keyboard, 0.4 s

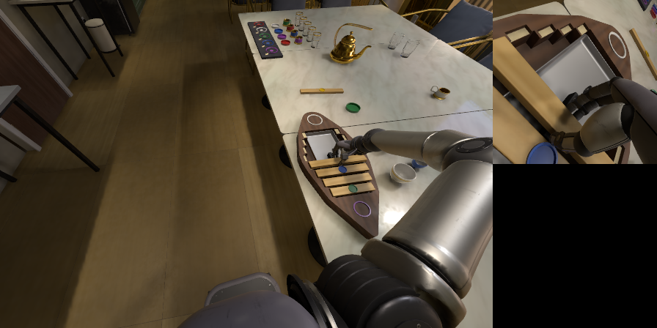R 364 619 454, 3 99 -15, -18 15 97, 28, tips 14 19 105, 17 60 106, 3 59 106, -8 34 55. Base. Head -15 55. Camera 674, 0 82 57, 100 0 0

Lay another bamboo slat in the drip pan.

> f1 j1 x15
